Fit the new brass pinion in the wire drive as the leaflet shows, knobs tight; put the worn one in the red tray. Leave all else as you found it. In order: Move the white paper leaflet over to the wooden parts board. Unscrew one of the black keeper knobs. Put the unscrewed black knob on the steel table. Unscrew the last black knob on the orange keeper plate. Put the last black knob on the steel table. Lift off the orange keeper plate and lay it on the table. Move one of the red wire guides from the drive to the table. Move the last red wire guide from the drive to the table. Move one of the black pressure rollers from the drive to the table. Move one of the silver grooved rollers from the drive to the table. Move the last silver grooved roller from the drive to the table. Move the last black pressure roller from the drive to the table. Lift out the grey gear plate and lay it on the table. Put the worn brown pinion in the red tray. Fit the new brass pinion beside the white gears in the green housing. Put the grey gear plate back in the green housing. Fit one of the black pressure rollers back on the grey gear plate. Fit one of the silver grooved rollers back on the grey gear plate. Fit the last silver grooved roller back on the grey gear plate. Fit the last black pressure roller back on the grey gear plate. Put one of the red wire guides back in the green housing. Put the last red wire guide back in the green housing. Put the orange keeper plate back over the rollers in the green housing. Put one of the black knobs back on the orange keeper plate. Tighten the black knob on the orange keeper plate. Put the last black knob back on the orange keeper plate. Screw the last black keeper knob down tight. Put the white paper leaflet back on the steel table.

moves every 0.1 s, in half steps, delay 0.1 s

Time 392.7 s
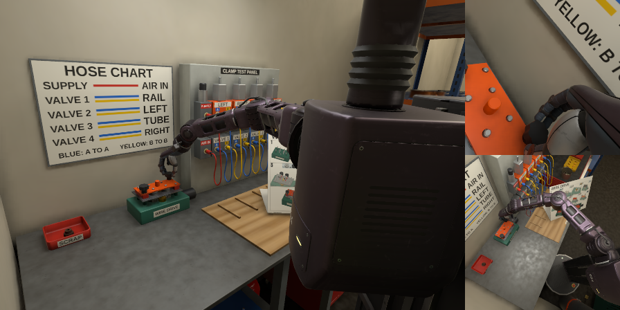C517 R443592481500600500413500549028t512518605i520559605m505559605r491533555l482533550e522527446

R500500497499538498500t500501500i500501500m501500500
R502498496499560498500t501507499i500499500m500498500l500500499
R502498496500586500500t501513497i500497499m500496498r500500498l500500498
R500498497501606502500t501515497i499494499m500493498l501500498
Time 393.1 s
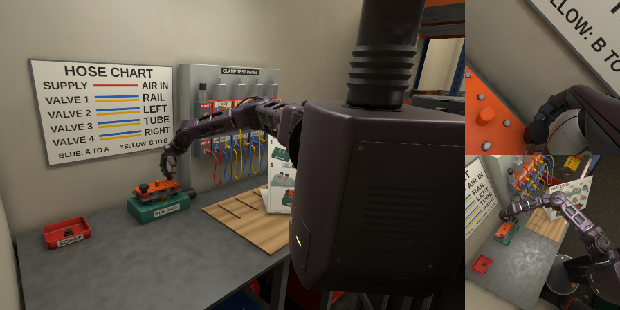C517 R443592481501600499431501573027t512519605i520559605m505559606r491533555l482533550e521527446

R499498498503616500500t502513497i499493498m500493497r500500497l501501498
R499498498502618499500m500492497l501501498e403498463
R499498498502618499500t502513497r500500498
R500496497502610499500i499494499m499493498r500500498l500500498
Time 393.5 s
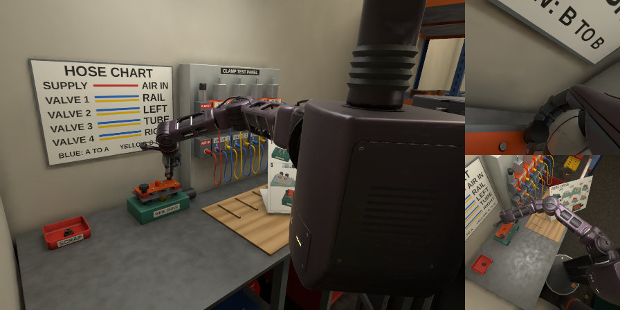C517 R443592481500600500502500600024t512520604i520557605m506557605r491533552l482533547e508527441

R500498497500572500500t503514497i499495499r500500498
R500498497500532500500
Rr500500498l500501498
hold
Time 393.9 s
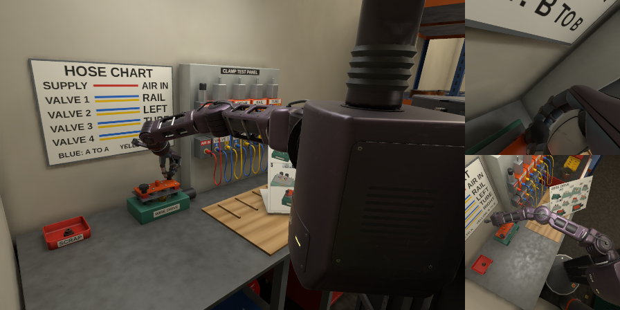C517 R443592481500600500543500590024t511520604i520557605m505557605r491533551l482533546e493530433

hold
R502498496500494500500t502507499i500497500m500497499
R502498496500484500500t500499500i500499500m500499500r500500501l500499501
R500498497500464500500t500498500i500502500m500502500e535482524
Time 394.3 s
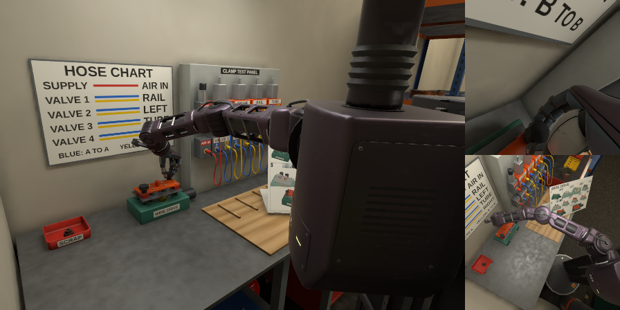C517 R443592481500600500541500591025t512520604i520558605m505558605r492533549l482534544e493530433

R502498499500440500500t499496500i500504500m500504500
R503498498498412501500t500495500i500506500m500506500r500500502l500500501
R503498498498394501500l500500501
R503498498498382501500m501503500
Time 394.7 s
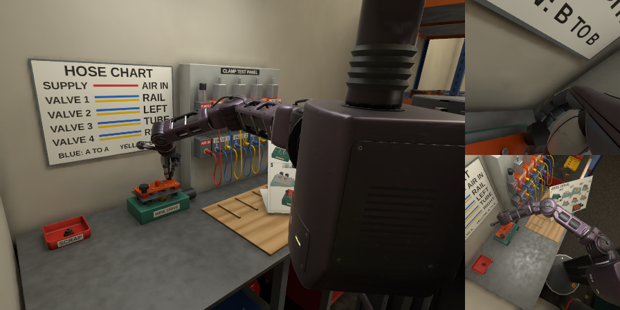C517 R442592481500600500496500600034t512516605i520562605m504563605r492533551l481533545e504526439

R502498496500382500500t501499500r500500502l500500501
R503498498501392502500t501500500l501500501
R502498499500406503500r500500502
R500496500500422503500r500500502l500500501
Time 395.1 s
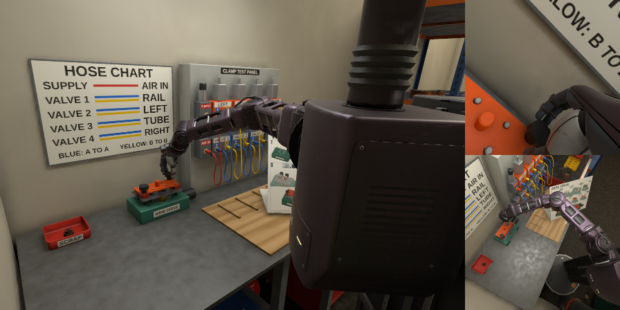C517 R443592481501600500428501570038t512514605i520564605m505564605r492533553l482533547e520527445

R500496500501450502500l500500501
Rl500500501
Rr500501501l500500501
R500498497498500501500l500500501
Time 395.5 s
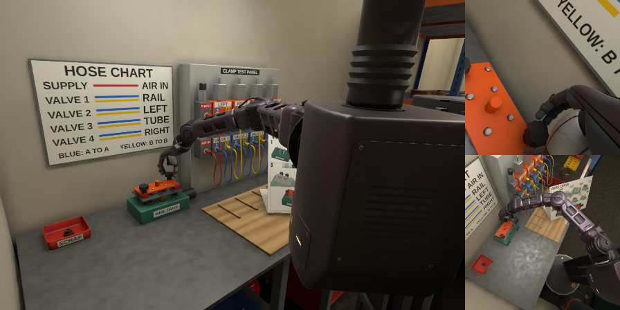C517 R443592481500600501411500546037t513514605i520564605m505564605r492533554l482533548e522528446

Rl500500501
Rl500500501
hold
Rt500505500i500495500m500495500l501499501
R500498497500502500500
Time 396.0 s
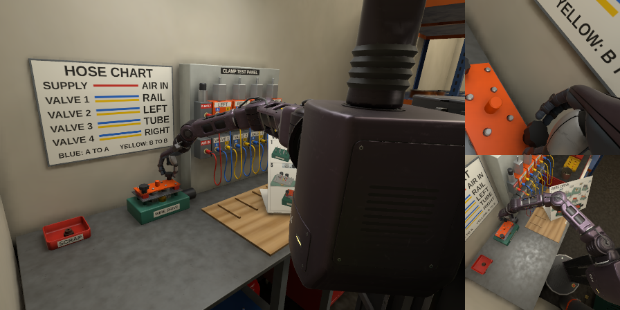C517 R443592481500600500411500546037t513514605i520564605m505564605r492534555l481533549e522528446

Rt500505500i500495500m500495500
R500498497500504500500t500505500i500494500m500494500
R502498496500508500500t500499500i500495500m500494500
R502500496502514499500t500499500i500494500m500494500
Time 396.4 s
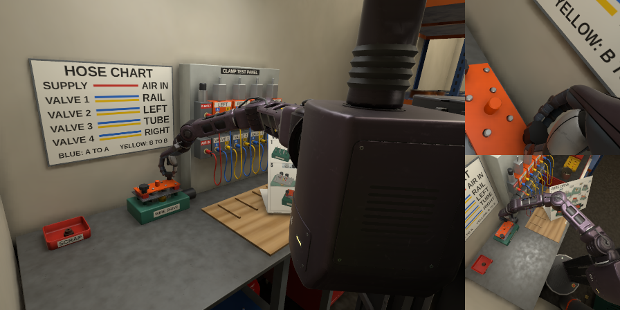C517 R443592481500600500412500548027t512518605i520558606m505558606r492534555l482532550e522528446

R502500496502528499500t501505499i500498499m500498499
R502500496500550500500t501511498i499496499m500497498r500500499l500501499e487490500
R503500498500574500500t502517496i499495498m499494497r500500497l500500498
R503498498500596500500i499494498l501500498
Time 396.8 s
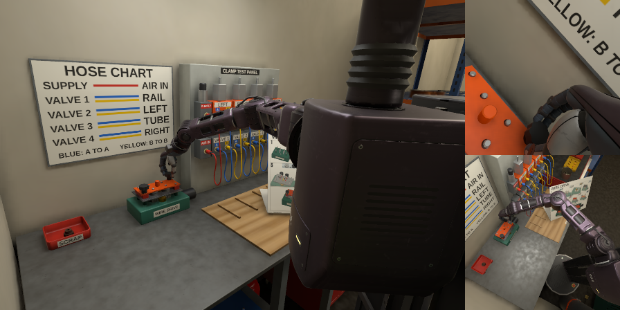C517 R442592481500600500426500568026t512519604i520557606m506558606r492534555l482533549e521527446

R502500499502612499500t501509498i499495499m499494498l501500498
R502498499502616499500t501510498i499494498m500493497r500500498l501500498e413498470
R502498499502618499500t501511497r500500498l500500498
R502498499500618500500t501513497i499493498m500492497r500500498l500500498
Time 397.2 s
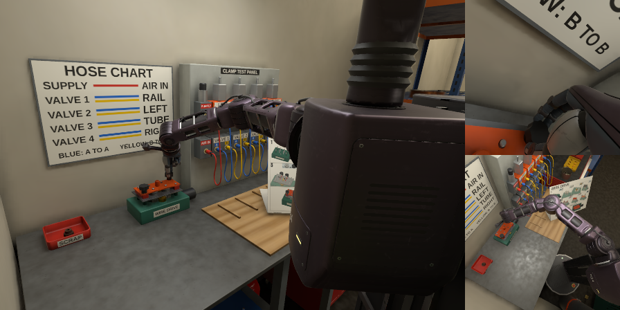C517 R442592481500600500491500600025t513520604i520557605m505558605r492534552l483533547e510526442

R502498496500594500500t501514497m500493498r500500498l500500498
R501498494500550500500r500500498
Rr500500498l500501498
hold
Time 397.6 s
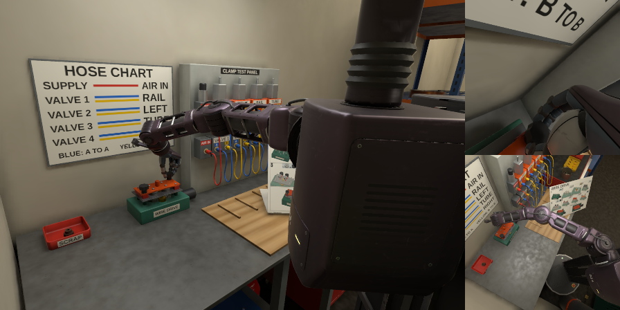C517 R442592481500600499543500590024t512520604i520556605m506558605r492534550l482533545e493529433

hold
R502498496502494499500t501507499i499497500m500496499
R502498496502484499500t499500500i500499500m500499500r500500501l500499501
R502498496501464502500t500498500i500502500m500502500
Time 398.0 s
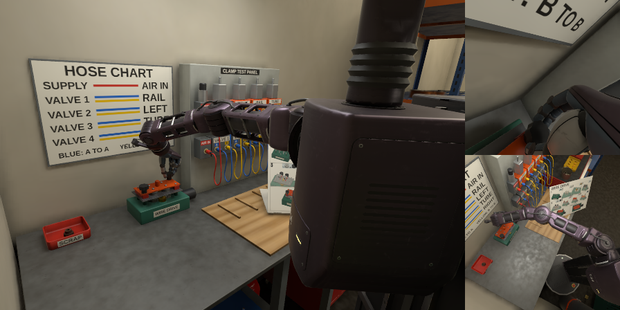C517 R442592481501600500540500591025t513520604i520557606m506558606r492534549l482534543e493529433

R503498498498440501500t499496500i500504500m500504500e560480540
R503498498498414501500t500494500i500506500m500506500r500500501l500500501
R503498498500394500500i500506500r500500502l500500503
R503498498498382501500t500498500i500503500r500501504
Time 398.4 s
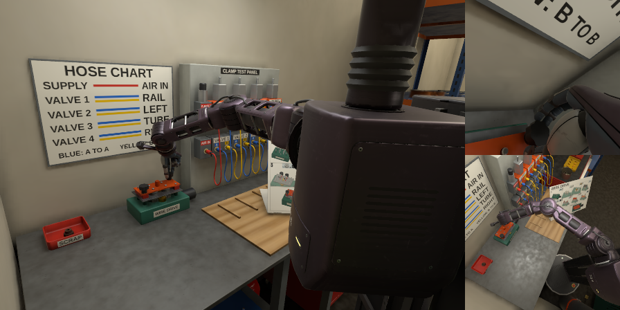C517 R442592481501600500496500600035t512515605i520562606m506563606r492533550l482533545e504526439

R503498498498382501500l501499502
R502498499500394503500t500501500m500500499l500500501
R502496499500408503500r500500502l500500501
R500496500501422502500l500500502
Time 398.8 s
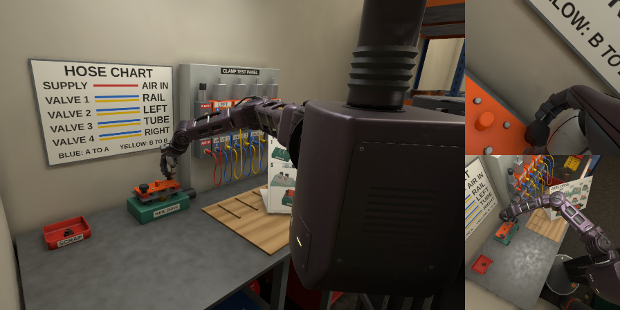C517 R443593481501600499434501575038t512514604i520564606m506565606r492534553l482532547e520527445

R500496500501450502500e502498503
Rr500500501
Rl500500501
hold
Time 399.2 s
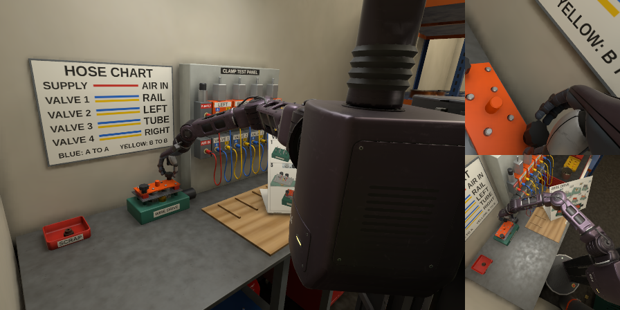C517 R443592481500600500411500546037t512514605i520564606m506565605r492534555l482532549e522527446

hold
Rt500505500i499494500m500496500
R502498499500502500500
R500498497500504500500t500505500i500494500m500496500
R500498497500506500500t500505500i500494500m500496500
R500498497500510500500t500499500i500499500m500496501
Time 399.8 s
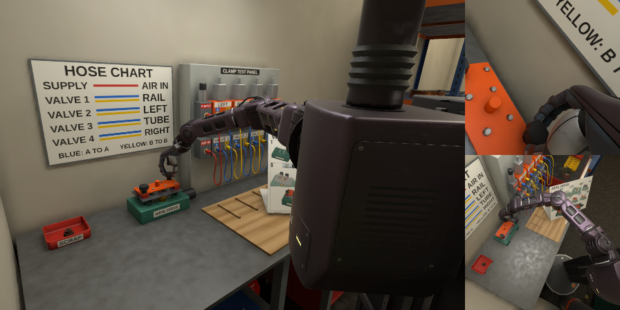C517 R443592481500600500412500547029t512518605i520559606m506561605r492534555l482532550e522527446

R500500497500518500500m500496501
R502500496500538500500m500495500
R502500496500560500500t501503499i500497499m500499499
R502498496500586500500t501508499i500494499m499496498r500500499
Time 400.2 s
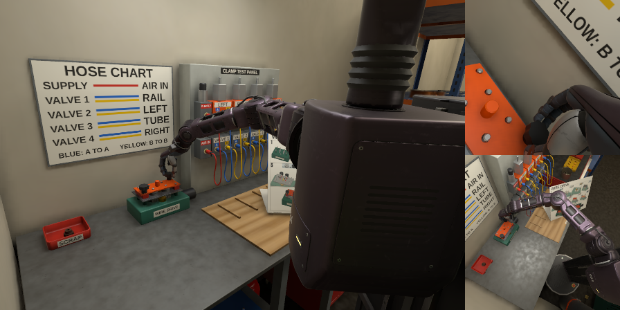C517 R443592481500600499419501559028t512517605i520558606m506558606r492534555l482532550e521526446

R502498499502606499500t501513497i499492498m499494497r500500497l501501498
R500498497503614500500t501514497i499491498m499492497e420496477
R502498499503618500500
R502496499502618499500r500500498l500500498
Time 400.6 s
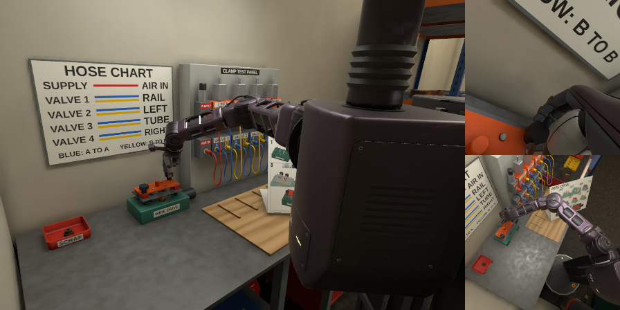C517 R442592481500600499463501593025t512519604i520556605m505558605r492534554l482533549e512526443

R503498498502612499500t502514497r500500498
R502498496500574500500i498494498r500500498l500500498
R502498496500530500500
R502496496500506500500i498493498r499500498l500501498
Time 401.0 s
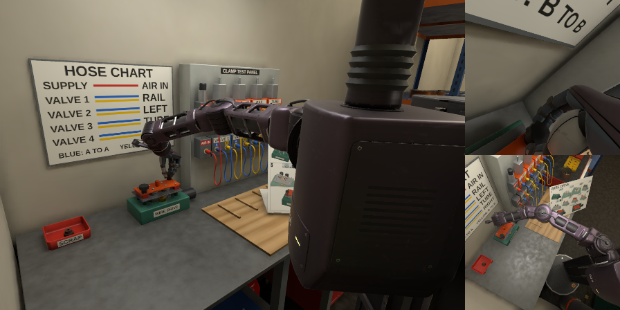C517 R442593482500600500540500592024t512520604i521556605m505557605r492534551l482533546e494529433

Rt502509498i499495499m500495499
Rr500500498l500501498
Rr500501498
Rl500501498
R504496495
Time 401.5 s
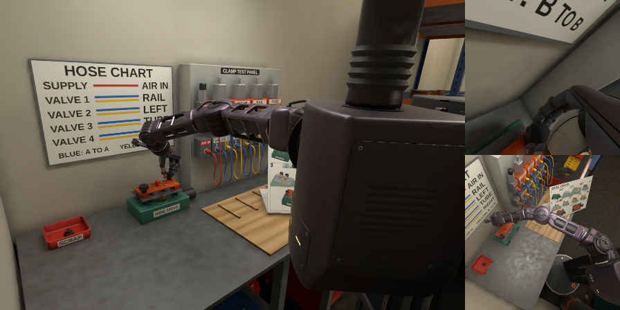C517 R442592481500600500543500590025t512520604i520557606m505558606r492534548l482534544e493529432

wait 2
Rt501510498i499492498m500493498r500501499
Rt501512498
Rt501513497i499491497m500492497
R502496496500496500500t500507499i499496499m500496499
